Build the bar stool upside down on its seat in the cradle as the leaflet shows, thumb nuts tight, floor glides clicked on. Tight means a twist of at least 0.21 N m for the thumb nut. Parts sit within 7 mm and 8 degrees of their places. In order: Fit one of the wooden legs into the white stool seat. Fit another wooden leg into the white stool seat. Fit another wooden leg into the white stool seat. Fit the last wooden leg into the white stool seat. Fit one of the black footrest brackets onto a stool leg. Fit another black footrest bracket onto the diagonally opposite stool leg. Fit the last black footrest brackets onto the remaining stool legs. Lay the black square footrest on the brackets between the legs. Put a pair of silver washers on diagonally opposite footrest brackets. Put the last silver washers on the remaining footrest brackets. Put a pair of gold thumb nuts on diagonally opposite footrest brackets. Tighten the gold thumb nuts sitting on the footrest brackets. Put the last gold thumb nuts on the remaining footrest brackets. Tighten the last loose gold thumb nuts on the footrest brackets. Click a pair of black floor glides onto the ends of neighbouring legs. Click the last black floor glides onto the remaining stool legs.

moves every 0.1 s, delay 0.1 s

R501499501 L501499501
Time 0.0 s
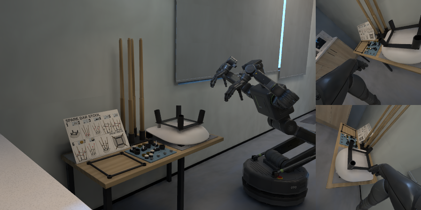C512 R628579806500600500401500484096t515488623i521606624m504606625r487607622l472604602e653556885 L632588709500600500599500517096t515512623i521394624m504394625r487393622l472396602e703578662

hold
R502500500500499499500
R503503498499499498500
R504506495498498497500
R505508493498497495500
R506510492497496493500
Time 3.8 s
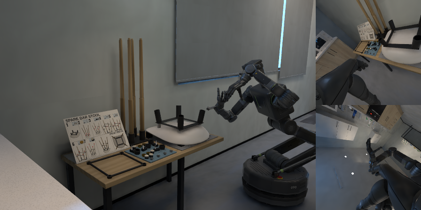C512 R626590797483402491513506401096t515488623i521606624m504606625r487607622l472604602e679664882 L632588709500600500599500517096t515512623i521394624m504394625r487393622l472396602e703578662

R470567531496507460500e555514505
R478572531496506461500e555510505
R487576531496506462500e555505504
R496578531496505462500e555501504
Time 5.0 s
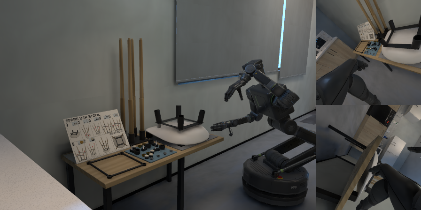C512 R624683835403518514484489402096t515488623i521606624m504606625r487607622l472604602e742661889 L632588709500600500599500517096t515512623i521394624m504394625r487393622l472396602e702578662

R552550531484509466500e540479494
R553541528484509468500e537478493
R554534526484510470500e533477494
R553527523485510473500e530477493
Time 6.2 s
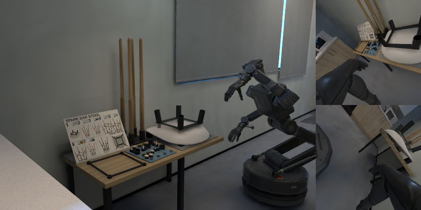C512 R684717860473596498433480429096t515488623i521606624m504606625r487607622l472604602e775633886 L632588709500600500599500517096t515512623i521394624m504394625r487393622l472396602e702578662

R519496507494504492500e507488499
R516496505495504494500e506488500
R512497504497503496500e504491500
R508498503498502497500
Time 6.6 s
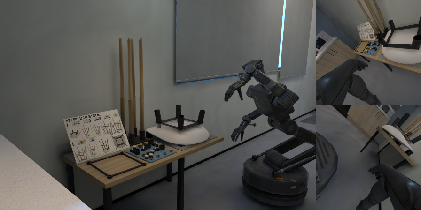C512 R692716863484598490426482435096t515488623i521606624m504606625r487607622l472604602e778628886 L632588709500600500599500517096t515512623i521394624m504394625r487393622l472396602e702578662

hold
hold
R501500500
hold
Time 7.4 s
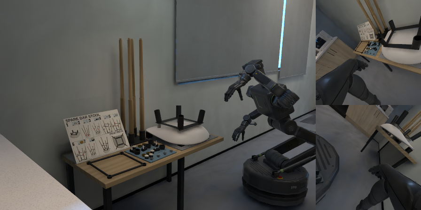C512 R695716863487598489424483437096t515488623i521606624m504606625r487607622l472604602e779626886 L631590710499600502598500518096t515512623i521395624m504394625r488394622l472396602e702579662

L490541512515491504500t500487500i500513500m500512500r500512500l500508504
L492542512516490504500t500488500i500511500m500512500r500512500l501508504
L494542511515490505500t500495500i500501500m500503500r500506500l501506503
L495541511515489505500t500487500i500507500m500505500r500507500l500508502e514517494
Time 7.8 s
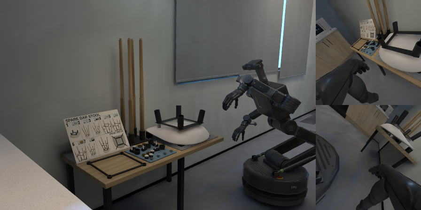C512 R694716863487599489424483437096t515488623i521606624m504606625r487607622l472604602e779626886 L627606715494598521596500530071t515496624i521411625m504409625r488409622l472406607e705588659

L497540510515489506500t500496500i500502500m500502500r500502500l500504501
L499538509515489506500t500497500i500504500m500505500r500503500l500503500
L501536507514489506500t500492500i500504500r500502500l499499499
L502531506512490505500t501477497i500512499m500506499l499498499
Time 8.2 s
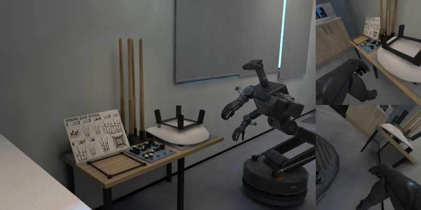C512 R695716863487599489424483437096t515488623i521606624m504606625r487607622l472604602e779626886 L625622720482590539590499544060t515489624i521414626m504414625r488414622l473416611e711595657

L503525505510492505500t499500500i500501500m500501500l499497498
L503514503t499510500
hold
hold
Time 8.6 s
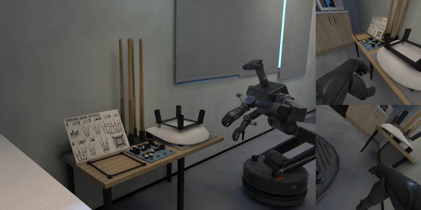C512 R695716863487599489424483437096t515488623i521606624m504606625r487607622l472604602e779626886 L625633722472583548585498553051t515483624i521418626m504417625r488416622l473418611e716600656

L500499500500500500500
hold
hold
R500498500 L501496500
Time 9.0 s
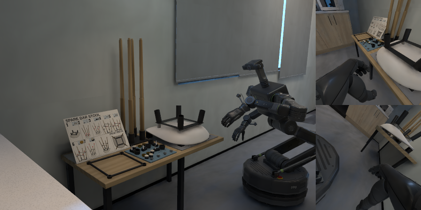C512 R695716863487599489424483437096t515488623i521606624m504606625r487607622l472604602e779626886 L625633722472583548585498553057t514489624i521417626m504416625r488416622l473418611e716600656

R499493500e502498499 L501491500e502496501
R499488500500500501500e504494499 L501485501500500501500e503493502
R499482500e504490501 L502479501e504487503
R500479500e504486503 L502477501500500501500e504485504
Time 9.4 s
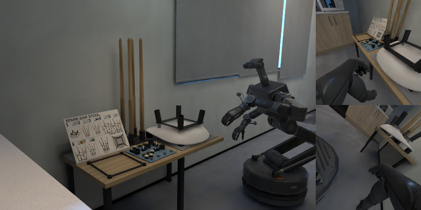C512 R694713863486598489424482437096t515488623i521606624m504606625r487607622l472604602e779625885 L625630722472583548585498553057t514489624i521417626m504416625r488416622l473418611e716599656

R499473500e505482505 L501471500e504481505
R500472500500500501500e505480507 L501470501e503480505
R501475500e504481507 L500474501e503481505
R500476500e503481507 L500475501e503480505
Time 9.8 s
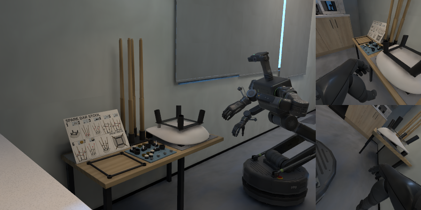C512 R694703863485598489425482437096t515488623i521606624m504606625r487607622l472604602e781618887 L626619722471582549585499553057t514489624i521417626m504416625r488416622l473418611e718591658

R500478501e502484506 L500478500e504480505
R500478501e502483506 L500478500e504480505
R500478500e502483506 L500478500e504480505
R500478500e502483506 L500478500e504481505
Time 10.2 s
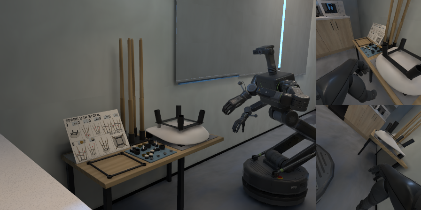C512 R694694863485598489425481437096t515488623i521606624m504606625r487607622l472604602e783611890 L626609722471582549585499553057t514489624i521417626m504416625r488416622l473418611e719583660

R500479500e502483505 L500481500e504482505
R500478500e502482506 L500479500e504481505
R500477500e501481506 L500477501e503481505
R501479501500500499500e501482506 L499479500e503482505
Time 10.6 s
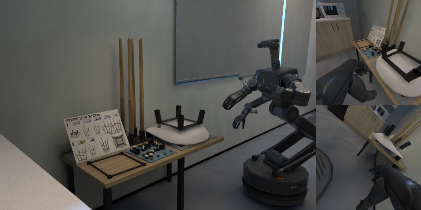C512 R694685863485598489425481437096t515488623i521606624m504606625r487607622l472604602e784604892 L626601722471582549585499553057t514489624i521417626m504416625r488416622l473418611e721575662

R501479501e501482506 L499480500e502483505
R500480500e501482506 L499481500e502484505
R500480500e500482506 L499481500e502484505
R500481500e500483505 L499482500e502484505
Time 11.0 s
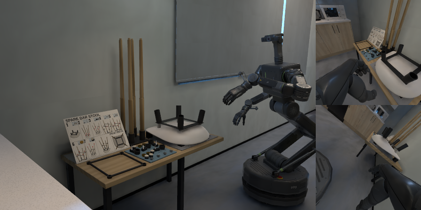C512 R694677863485598489424482437096t515488623i521606624m504606625r487607622l472604602e784596895 L626592722471582549585499553057t514489624i521417626m504416625r488416622l473418611e722568664

R500482500e500483505 L499482500e502485505
R500481500e499481506 L500482500500500499500e502485505
R500479500e499479508 L499481500e502485506
R501478500500500499500e498478509 L499480501e501486506
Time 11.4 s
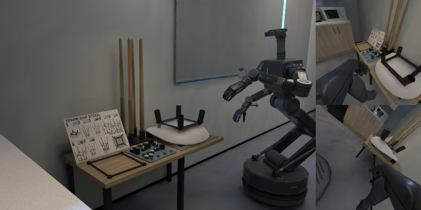C512 R694669863485598489425482437096t515488623i521606624m504606625r487607622l472604602e784589897 L626585722471583548585499553057t514489624i521417626m504416625r488416622l473418611e723562666

R500480500e497479509 L499482500e501488506
R500484500e496480509 L499486500e502490506
R500489500e494483509 L498491500e502495507
Re494488509 L498496499500500499500e501501506
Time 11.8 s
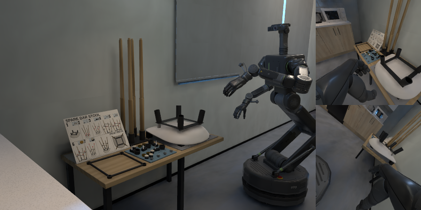C512 R695661863486598489424482437096t515488623i521606624m504606625r487607622l472604602e783580900 L626578722471583549585498553057t514489624i521417626m504416625r488416622l473418611e724557668

R500499500500500499500 L499500500e499504503
hold
hold
hold
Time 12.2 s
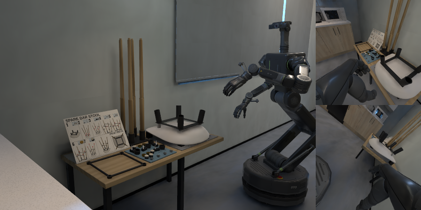C512 R695661863487599489424483437096t515488623i521606624m504606625r487607622l472604602e782578903 L625577722472583549585497553057t514489624i521417626m504416625r488416622l473418611e724558670

hold
B500501499
B502504496
B506510491
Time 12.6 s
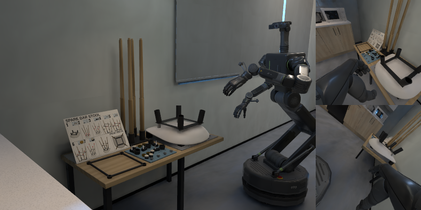C512 R695660863487599489424483437096t515488623i521606624m504606625r487607622l472604602e782578903 L625577722472583549585497553057t514489624i521417626m504416625r488416622l473418611e724558670

B510516485
B513522479
B516527474
B519532468
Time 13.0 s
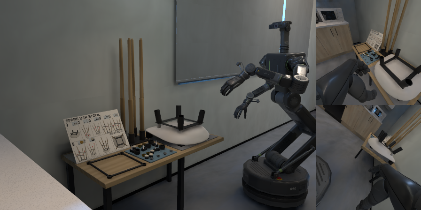C512 R695660859486599489422483440096t515488623i521606624m504606625r487607622l472604602e783578895 L620577721474583549587498549057t514489624i521417626m504416625r488416622l473418611e716558664

B523537463
B526542459
B529547455
B531550451
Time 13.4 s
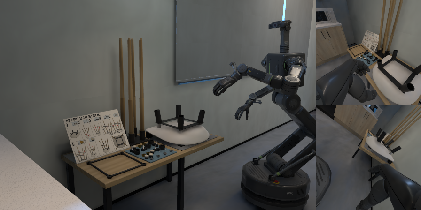C512 R695660848485598491416483449096t515488623i521606624m504606625r487607622l472604602e786578874 L606577719479583552592498540057t514489624i521417626m504416625r488416622l473418611e695558652

B533553448
B535555446
B537558442
B538560440
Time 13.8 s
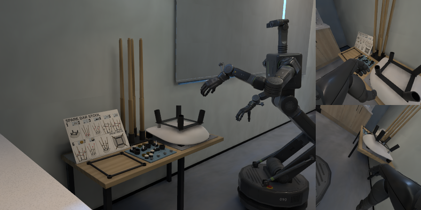C512 R693660832484599493409483462096t515488623i521606624m504606625r487607622l472604602e787578845 L585577718488583555597498526057t514489624i521417626m504416625r488416622l473418611e663558639

B539562438
B540563438
B540562439
B540563438
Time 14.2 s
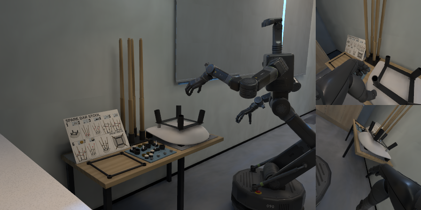C512 R687660815483599497404483479096t515488623i521606624m504606625r487607622l472604602e782578810 L560577721498583556600497508057t514489624i521417626m504416625r488416622l473418611e623558630

B540562438
B539560441
B537558443
B536557444
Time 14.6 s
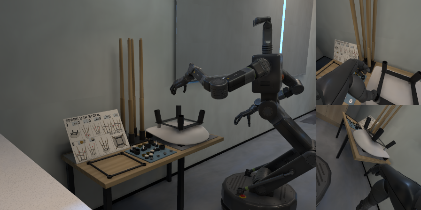C512 R678660798483599500402483497096t515488623i521606624m504606625r487607622l472604602e771578776 L536577729508583555599497490057t514489624i521417626m504416625r488416622l473418611e582558628

B534554447
B531550450
B528546454
B526543458
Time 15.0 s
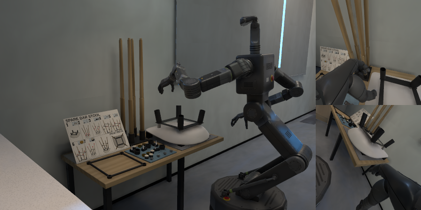C512 R668660785483599503402483513096t515488623i521606624m504606625r487607622l472604602e756578748 L517577740517583554596497474057t514489624i521417626m504416625r488416622l473418611e546557632

B524538463
B521533468
B517528473
B513523477
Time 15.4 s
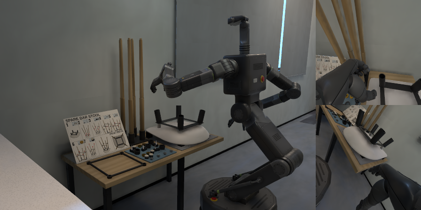C512 R659660777484599504404483524096t515488623i521606624m504606625r487607622l472604602e743577731 L504577749523583551593497463057t514489624i521417626m504416625r488416622l473418611e521557639

B510518483
B507512489
B503506495
hold
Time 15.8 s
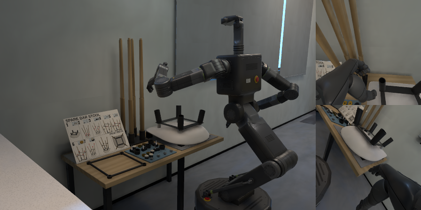C512 R655660774484599505406483529096t515488623i521606624m504606625r487607622l472604602e736578723 L499577754525583550591497458057t514489624i521417626m504416625r488416622l473418611e509557643

hold
hold
hold
hold
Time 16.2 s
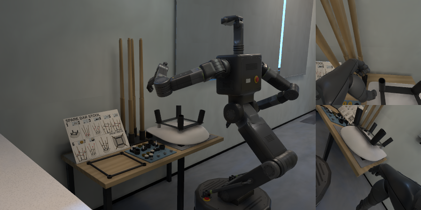C512 R655660773484599505406483529096t515488623i521606624m504606625r487607622l472604602e736578722 L499577754525583550591498458057t514489624i521417626m504416625r488416622l473418611e509557643

L494504497502495499500
L489508493505490499500
L485511490508486498500
L483513488509484498500
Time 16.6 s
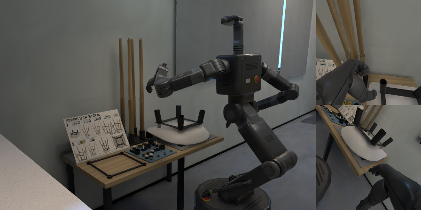C512 R655660773484599505406483529096t515488623i521606624m504606625r487607622l472604602e736578722 L497579753523581554593498464057t514489624i521417626m504416625r488416622l473418611e510558641

L482515487510482498500
L483515487510482499500
L484515488510482500500
L484514488510482500500
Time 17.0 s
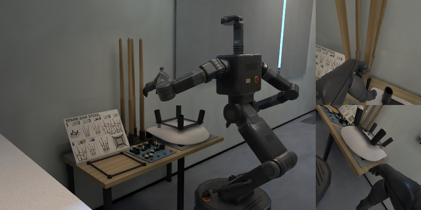C512 R655660773484599505406483529096t515488623i521606624m504606625r487607622l472604602e736578722 L489584748510572568599499487057t514489624i521417626m504416625r488416622l473418611e513563634

L485514488510482501500
L486513489510483501500
L486514491511483502500e510518499
L485514495511483502500
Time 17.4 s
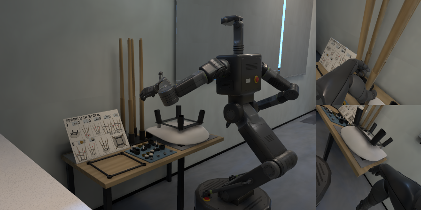C512 R655660773484599505406483529096t515488623i521606624m504606625r487607622l472604602e736578722 L483589743491562578599500511057t514489624i521417626m504416625r488416622l473418611e517569631

L484515504509485502500
L485513512506489502500
L491509511503494501500
hold
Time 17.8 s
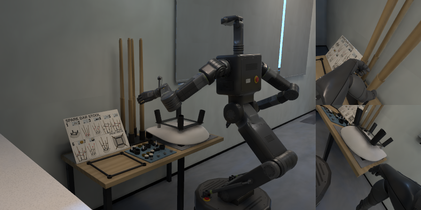C512 R655660773484599505406483529096t515488623i521606624m504606625r487607622l472604602e736578722 L476594744473551582595500531057t514489624i521417626m504416625r488416622l473418611e521578636

hold
hold
L499500501
L497502506t501499500m500501500r500504500l499497498
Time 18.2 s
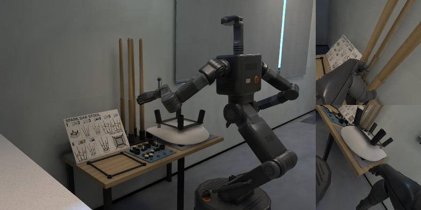C512 R655660773484599505406483529096t515488623i521606624m504606625r487607622l472604602e736578722 L475595745472550582594500533057t514489624i521417626m504416625r488416622l473418611e521579637

L493505515t501490500i500504500m500502500l499500498
L491508522t500497500i500502500r500502500l499495498
L490509525t500494500i500503500m500502500r500501500l499500498e500505525
L492507519t500502500m500503500l500501499
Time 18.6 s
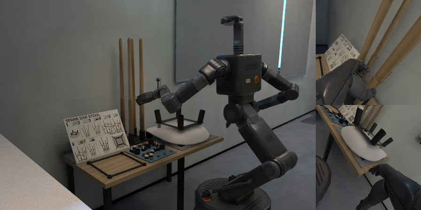C512 R655660773484599505406483529096t515488623i521606624m504606625r487607622l472604602e736578722 L473597750472550582595500533050t515483624i521419626m504418625r488420622l473417610e522581642

L495503510
hold
hold
Lt500496500i500505500m500505500r500505500l500506500
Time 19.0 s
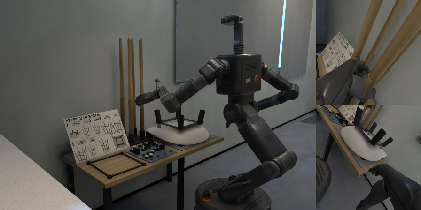C512 R655660773484599505406483529096t515488623i521606624m504606625r487607622l472604602e736577722 L471599755472550582595500533049t515485624i521421626m504421625r488420622l473418609e522582647

hold
Lt500496500i500506500m500505500r500505500l500506500
Lt500496500i500506500m500505500r500505500l500506500
Li500506500m500505500r500505500l500506500
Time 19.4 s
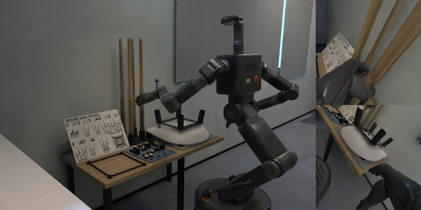C512 R655660773484599505406483529096t515488623i521606624m504606625r487607622l472604602e736577722 L471599755472550582594500533041t515481624i521426626m504426625r488425622l473424609e522582647

Lt500497500i500506500m500505500r500505500l500505500
Lt500496500i500506500m500505500r500505500l500505500
Lt500501500i500501500m500505500r500505500l500505500
Lt500499500i500503499m500501500r500506500l500505500
